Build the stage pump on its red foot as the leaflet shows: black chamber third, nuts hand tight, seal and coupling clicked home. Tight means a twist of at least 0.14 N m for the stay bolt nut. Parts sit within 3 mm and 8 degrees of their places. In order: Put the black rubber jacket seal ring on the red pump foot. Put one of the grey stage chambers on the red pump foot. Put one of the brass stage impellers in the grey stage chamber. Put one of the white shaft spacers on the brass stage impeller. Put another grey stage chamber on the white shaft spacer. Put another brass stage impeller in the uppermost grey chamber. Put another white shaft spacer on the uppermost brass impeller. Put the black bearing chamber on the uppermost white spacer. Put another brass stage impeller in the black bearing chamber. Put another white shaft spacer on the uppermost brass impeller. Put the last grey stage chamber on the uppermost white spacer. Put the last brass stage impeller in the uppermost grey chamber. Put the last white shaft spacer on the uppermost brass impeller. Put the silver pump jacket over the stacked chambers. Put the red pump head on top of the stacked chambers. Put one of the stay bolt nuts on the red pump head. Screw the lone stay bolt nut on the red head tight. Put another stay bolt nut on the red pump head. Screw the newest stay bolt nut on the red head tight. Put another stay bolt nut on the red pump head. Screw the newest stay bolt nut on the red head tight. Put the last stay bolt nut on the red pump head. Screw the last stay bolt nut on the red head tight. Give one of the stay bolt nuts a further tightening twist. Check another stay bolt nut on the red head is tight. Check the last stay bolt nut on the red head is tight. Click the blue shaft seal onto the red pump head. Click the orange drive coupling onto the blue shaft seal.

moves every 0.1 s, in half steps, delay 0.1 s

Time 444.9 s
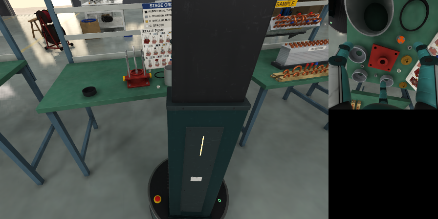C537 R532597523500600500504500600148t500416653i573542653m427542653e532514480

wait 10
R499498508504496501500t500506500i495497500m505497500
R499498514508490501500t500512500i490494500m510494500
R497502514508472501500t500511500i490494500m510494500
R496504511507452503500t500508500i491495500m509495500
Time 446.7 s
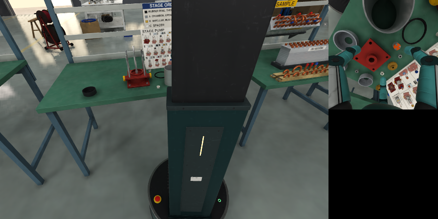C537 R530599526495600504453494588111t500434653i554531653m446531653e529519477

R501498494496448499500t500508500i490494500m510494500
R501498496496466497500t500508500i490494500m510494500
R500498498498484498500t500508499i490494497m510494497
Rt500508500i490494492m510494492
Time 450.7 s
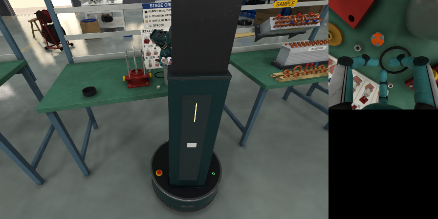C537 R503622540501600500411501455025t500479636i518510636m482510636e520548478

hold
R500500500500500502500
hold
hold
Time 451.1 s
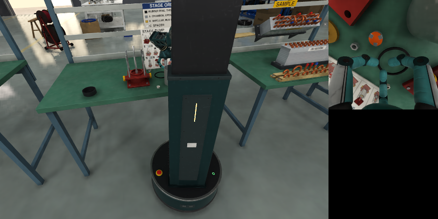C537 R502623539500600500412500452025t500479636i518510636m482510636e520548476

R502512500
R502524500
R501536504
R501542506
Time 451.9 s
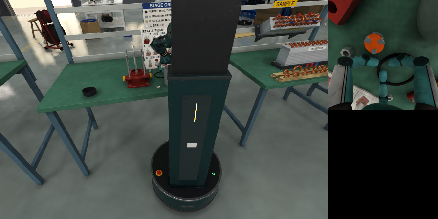C537 R503634540500600500412500452025t500479636i518510636m482510636e517546481

hold
Rt500503500i498499500m502499500
Rt500505500i496498500m504498500
Rt500505500
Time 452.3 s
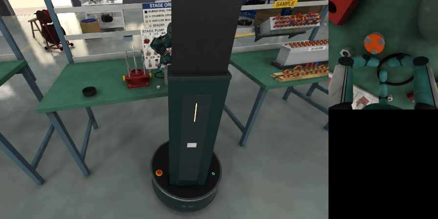C537 R503634540500600500412500452023t500481636i517510636m483510636e517546481

Rt500504500i496498500m504498500
Rt500504500i496498500m504498500
Rt500504500i496498500m504498500
Rt500498500i496498500m504498500
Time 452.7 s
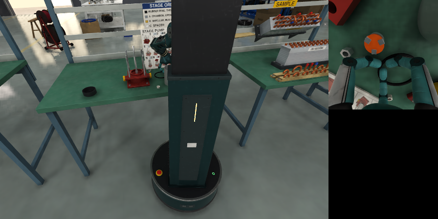C537 R503634540500600500412500452012t500487636i513507636m487507636e517546481

Ri496498500m504498500
Ri496498500m504497500
Ri496498500m504498500
Ri496498500m504498500
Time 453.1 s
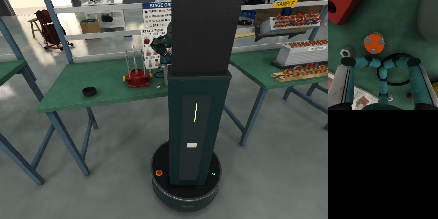C537 R503634540500600500412500452007t500484636i508505636m492505636e517546481

Ri498499500m502499500
Rt500503499i497498498m503498498
Rt500505498i495497496m505497496
R500502500
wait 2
R500498500
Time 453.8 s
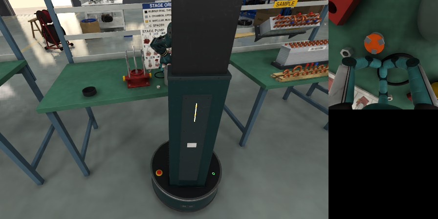C537 R503633540500600500412500452004t500486636i508504637m493504637e517546481

R500494500
R500488500
R500484500
R500480500
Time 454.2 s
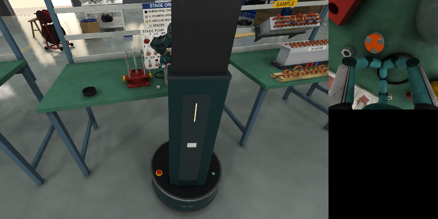C537 R503632540500600500412500452004t500486636i508504637m493504637e518546480

R500476500
R500476500
R500480500
hold
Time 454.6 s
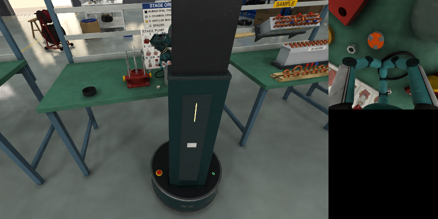C537 R503628540500600500412500452004t500486636i508504637m493504637e519547478

R500496502
hold
hold
R498484500500496500500
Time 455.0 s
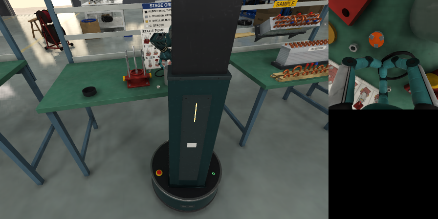C537 R503626540500600500412500452004t500486636i508504637m493504637e519547478

R496468499500490502500
R490448498499472504500
R485436495499454506500
R480430496499440504500
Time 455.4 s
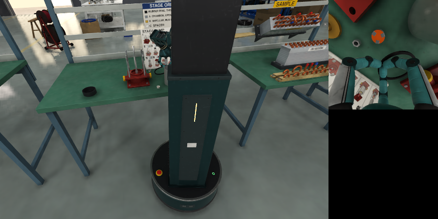C537 R502620540499600500417499444004t500487636i508504637m493504637e521549475

R482432499500434502500
R478432500497432504500
R474430499495434503500
R463422501495434503500
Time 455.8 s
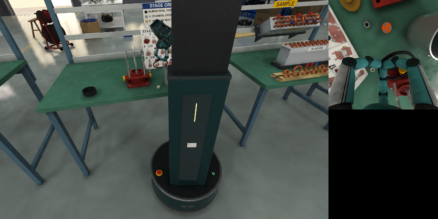C537 R497605539497600498451496413004t500487636i508504637m493504637e525550469

R453416501491436504500
R440410503487446502500
R428406505484464497500
R412410502481490490500
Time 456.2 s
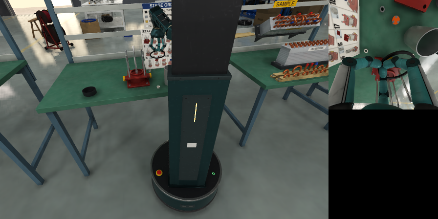C537 R488588539497600491493490401004t500487636i508504637m493504637e521549474

R401422493480512486500
R395440482485524483500
R400456471489528484500
R416476462496514491500
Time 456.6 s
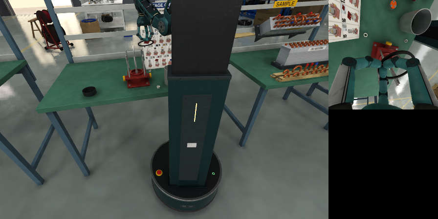C537 R468571538505597478489479403004t500487636i508504637m493504637e503539488

R435490457500492500500
R452502454502468511500
R464506456503452517500
R478510467503456517500
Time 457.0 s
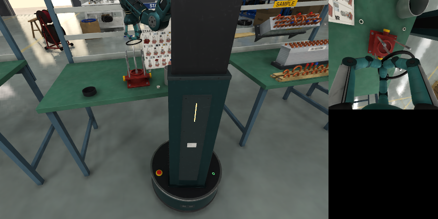C537 R453568530508597477492478403004t500487636i508504637m493504637e494534487

R488510479502470513500
R496506491501486506500
hold
hold
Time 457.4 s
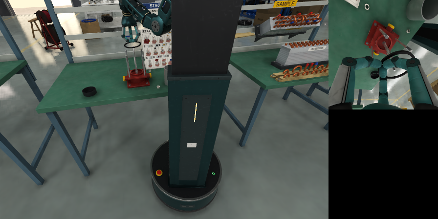C537 R449570524505598481517480403004t500487636i508504637m493504637e497538482

R500500502
hold
hold
R502502500491500502500
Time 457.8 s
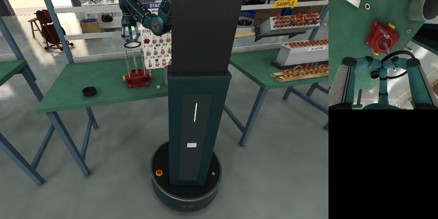C537 R449570525504598481517480404004t500487636i508504637m493504637e497538482

R502506502485500503500
R501516504487500502500
R502530502492500500500
R502552500
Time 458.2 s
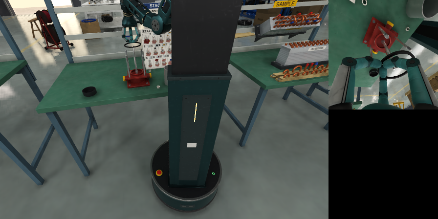C537 R449572525503596474518473405004t500487636i508504637m493504637e497537485

R500572498
R500582498
R500586500
R500586500
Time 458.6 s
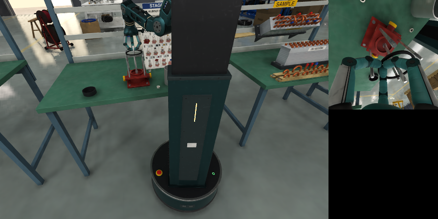C537 R449585525503596471517471406004t500487636i508504637m493504637e500539483

R502584500
R502578500
R500570500
R500554502
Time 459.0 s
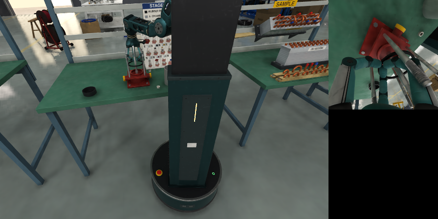C537 R450603525503596471518471406004t500487636i508504637m493504637e501541482

R499538504
R499518504
hold
hold
